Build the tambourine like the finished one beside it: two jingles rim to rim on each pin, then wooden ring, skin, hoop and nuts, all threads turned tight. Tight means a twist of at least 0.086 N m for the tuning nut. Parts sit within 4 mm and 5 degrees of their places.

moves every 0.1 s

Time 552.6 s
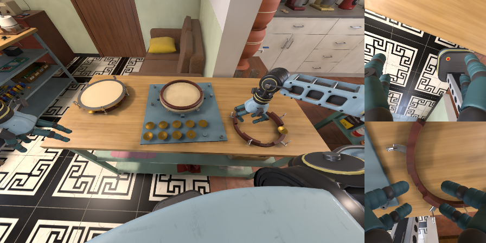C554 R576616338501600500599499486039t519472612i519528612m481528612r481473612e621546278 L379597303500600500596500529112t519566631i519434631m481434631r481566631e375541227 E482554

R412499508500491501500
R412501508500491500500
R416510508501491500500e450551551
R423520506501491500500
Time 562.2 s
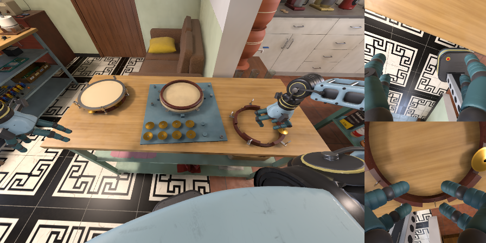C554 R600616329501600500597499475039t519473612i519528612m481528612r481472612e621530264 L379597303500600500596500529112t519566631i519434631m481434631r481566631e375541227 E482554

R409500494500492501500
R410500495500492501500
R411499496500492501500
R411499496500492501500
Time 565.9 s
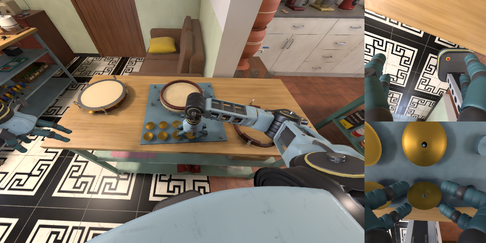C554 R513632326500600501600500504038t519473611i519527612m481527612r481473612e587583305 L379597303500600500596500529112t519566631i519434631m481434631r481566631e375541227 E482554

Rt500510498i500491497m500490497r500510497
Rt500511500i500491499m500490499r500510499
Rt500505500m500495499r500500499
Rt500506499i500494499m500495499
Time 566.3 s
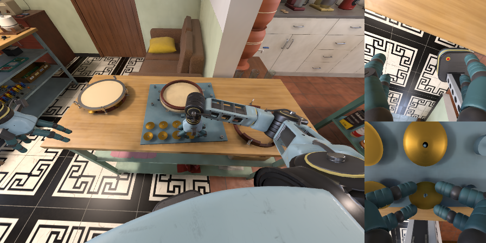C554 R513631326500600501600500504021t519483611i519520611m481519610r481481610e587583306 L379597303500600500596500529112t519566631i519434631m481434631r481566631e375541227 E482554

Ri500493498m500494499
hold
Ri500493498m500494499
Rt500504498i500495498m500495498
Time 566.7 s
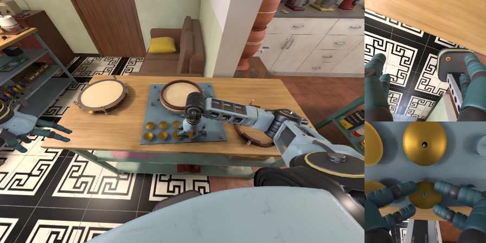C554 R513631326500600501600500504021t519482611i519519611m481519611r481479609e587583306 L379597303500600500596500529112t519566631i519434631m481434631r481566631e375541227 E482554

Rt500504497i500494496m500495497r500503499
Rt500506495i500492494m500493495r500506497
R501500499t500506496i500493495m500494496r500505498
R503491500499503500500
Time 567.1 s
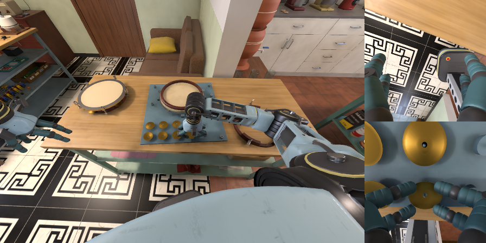C554 R513631326500600501600500504021t519482611i519519611m481519610r481479609e587583306 L379597303500600500596500529112t519566631i519434631m481434631r481566631e375541227 E482554

R507480502500507500500
R519466506500516500500
R533458510500526500500
R550463517500535500500
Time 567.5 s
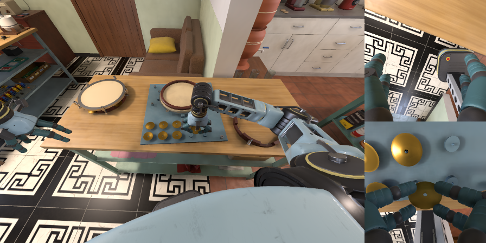C554 R520621328500600501599500485021t519482611i519519611m481519610r481479609e591580305 L379597303500600500596500529112t519566631i519434631m481434631r481566631e375541226 E482554

R565474523500542500500
R576486528500546500500
R582493530500547500500
R585497530500547499500
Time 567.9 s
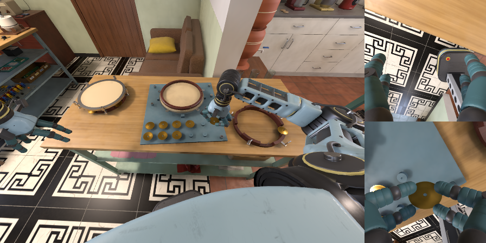C554 R540616335500600500583500444021t519482611i519519611m481519610r481479609e606570297 L379597303500600500596500529112t519566631i519434631m481434631r481566631e375541226 E482554

R585498530500547499500
R585499530500547499500
R585499531500547499500
R585499531500547499500
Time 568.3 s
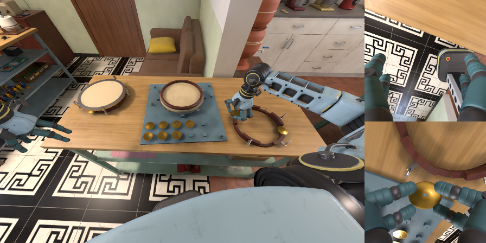C554 R571616346500600499537499407021t519482611i519519611m481519610r481479609e616557286 L379597303500600500596500529112t519566631i519434631m481434631r481566631e375541227 E482554

R585498531501546499500
R585499530501546499500
R585500530501547499500
R583505529500547499500
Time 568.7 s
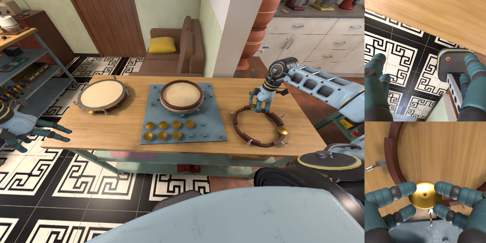C554 R599616357499600500485499401021t519482611i519519611m481519610r481479609e618552283 L379597303500600500596500529112t519566631i519434631m481434631r481566631e375541227 E482554

R579512528500547499500
R566522523500542499500
R551529517500535498500
R530524509500523498500
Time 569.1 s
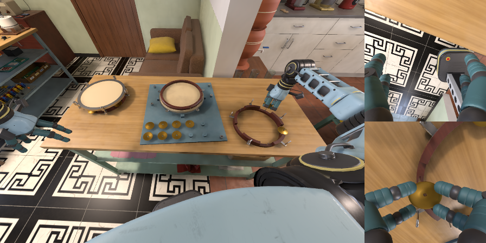C554 R620623364499600499443499418021t519482611i519519611m481519610r481479609e615558287 L379597303500600500596500529112t519566631i519434631m481434631r481566631e375541226 E482554

R514515504
hold
R500502499501501499500
R499500499
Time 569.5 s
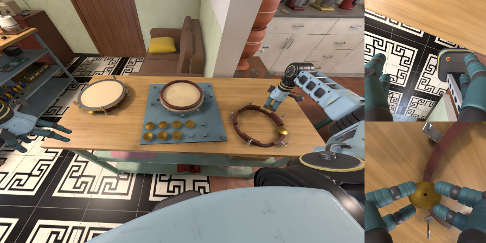C554 R622625365500600500437500422021t519482611i519519611m481519610r481479609e614561289 L379597303500600500596500529112t519566631i519434631m481434631r481566631e375541227 E482554

hold
R499500499500500500500
R498501499
R497504498
R496509498
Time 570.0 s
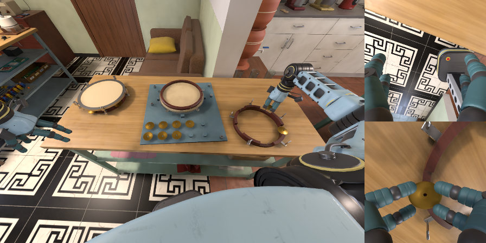C554 R622626364500600500437500422021t519482611i519519611m481519610r481479609e614561289 L379597303500600500596500529112t519566631i519434631m481434631r481566631e375541227 E482554

R497514498
R498517498
R500517498
R500514499
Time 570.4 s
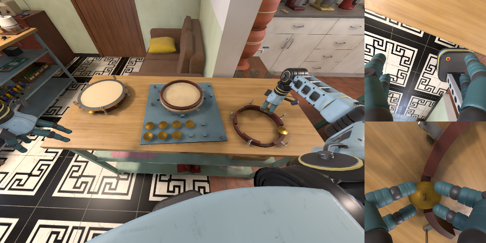C554 R621632364500600500437500422021t519482611i519519611m481519610r481479609e613562289 L379597303500600500596500529112t519566631i519434631m481434631r481566631e375541227 E482554

hold
hold
hold
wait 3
R499499498
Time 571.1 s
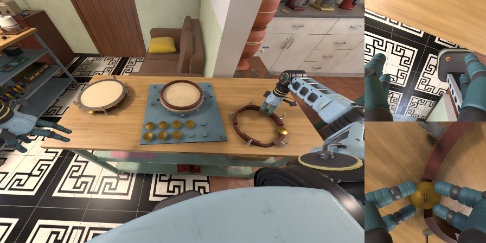C554 R621633364500600500437500422021t519482611i519519611m481519610r481479609e613563290 L379597303500600500596500529112t519566631i519434631m481434631r481566631e375541227 E482554

hold
hold
R499499499
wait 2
Rt500504498i500494497m500495497r500504499
Rt500499499i500500499m500500499r500500501
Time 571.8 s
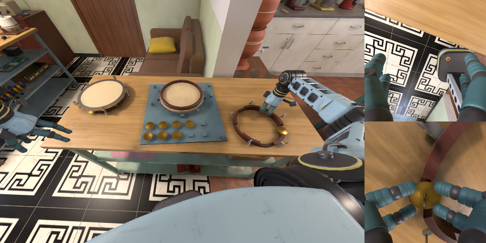C554 R621633364500600500437500422021t519482611i519519611m481519610r481479609e613563289 L379597303500600500596500529112t519566631i519434631m481434631r481566631e375541227 E482554

Rt500493501i500506501m500507501r500495503
Rt500491501i500509501m500509501r500494503
Rt500492502i500509502m500509502r500494503
Ri500505501m500505501
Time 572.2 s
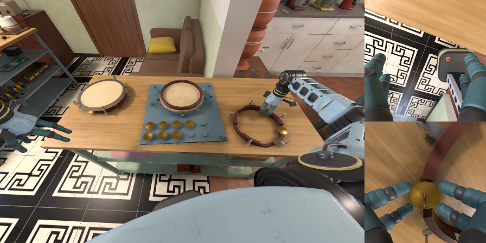C554 R621633364500600500437500422036t519474612i519526612m481526611r481474612e613563289 L379597303500600500596500529112t519566631i519434631m481434631r481566631e375541227 E482554

hold
Rr500499500
R500496499
R500492499
R498482498500498500500
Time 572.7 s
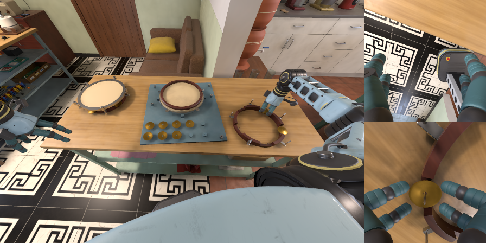C554 R621632364500600500437500422039t519472612i519528612m481528612r481472612e613563289 L379597303500600500596500529112t519566631i519434631m481434631r481566631e375541227 E482554

R495471497500495500500
R484462495500487500500
R469459492500476500500
R450465488500465500500
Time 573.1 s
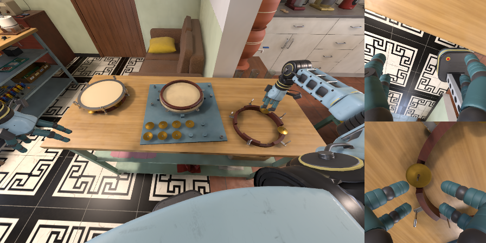C554 R615620363501600500451500413039t519472612i519528612m481528612r481472612e615558287 L379597303500600500596500529112t519566631i519434631m481434631r481566631e375541227 E482554

R434476484500457500500
R422487481500453501500
R416495480499452501500
R413498479499452501500
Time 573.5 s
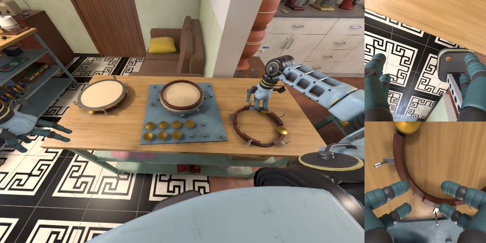C554 R590616358501600500500500400039t519472612i519528612m481528612r481472612e617556286 L379597303500600500596500529112t519566631i519434631m481434631r481566631e375541227 E482554

R412499480499451501500
R412499480500451501500
R411500479500451501500
R411499479500451501500
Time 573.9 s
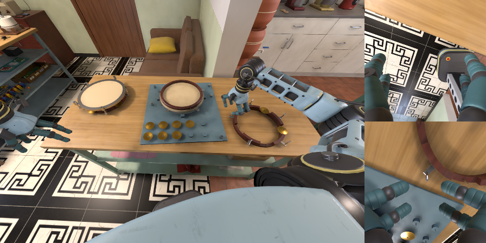C554 R562616352501600500552500415039t519472612i519528612m481528612r481472612e612564292 L379597303500600500596500529112t519566631i519434631m481434631r481566631e375541227 E482554

R412499479499451501500e461528534
R413500480500451501500
R414501481500452501500
R418507481500452501500
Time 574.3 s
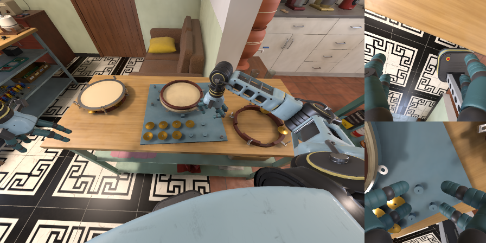C554 R534616347501600500589499455039t519472612i519528612m481528612r481472612e598573303 L379597303500600500596500529112t519566631i519434631m481434631r481566631e375541227 E482554

R425518482500453501500
R439526485500459501500
R456528489500468501500
R473522493500479501500
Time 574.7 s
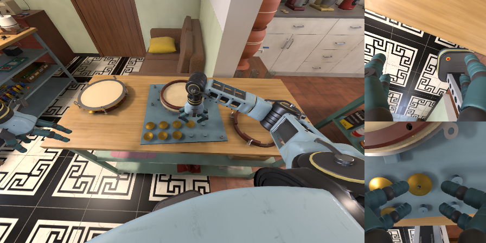C554 R516623343501600500600499494039t519472612i519528612m481528612r481472612e584578310 L379597303500600500596500529112t519566631i519434631m481434631r481566631e375541226 E482554

R487514496
R496507498500495501500
hold
hold
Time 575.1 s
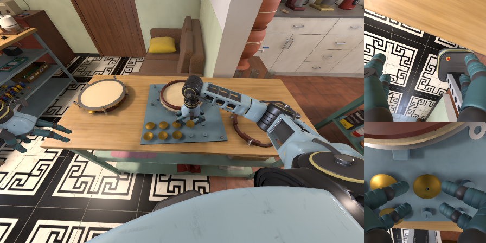C554 R512627342500600500600500504039t519472612i519528612m481528612r481472612e581580310 L379597303500600500596500529112t519566631i519434631m481434631r481566631e375541226 E482554

hold
hold
R501499499
R502499499
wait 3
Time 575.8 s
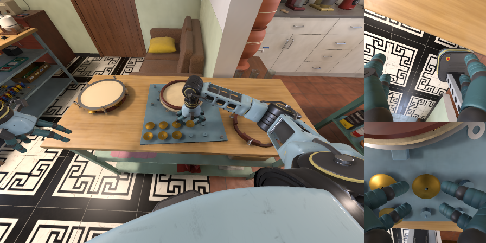C554 R512626342500600500600500504039t519472612i519528612m481528612r481472612e582580310 L379597303500600500596500529112t519566631i519434631m481434631r481566631e375541226 E482554

R502506500
R503512500
R503516500
R503517500501501500500
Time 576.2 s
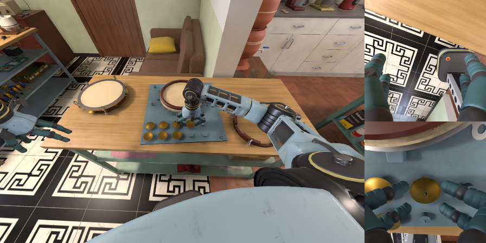C554 R513630342500600500600500504039t519472612i519528612m481528612r481472612e582581310 L379597303500600500596500529112t519566631i519434631m481434631r481566631e375541226 E482554

hold
R502507499
hold
hold
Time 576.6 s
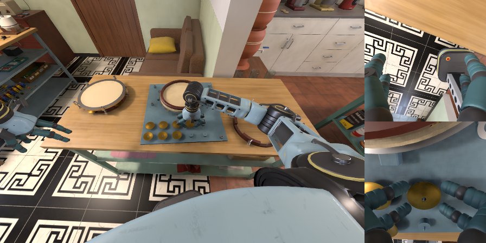C554 R513633342500600500600500503039t519472612i519528612m481528612r481472612e582581309 L379597303500600500596500529112t519566631i519434631m481434631r481566631e375541226 E482554

hold
Rt500503497i500497497m500497497r500503497
Rt500509497i500491497m500491497r500509497
Rt500509497i500491497m500490497r500509497
Rt500509499i500490499m500490499r500510499
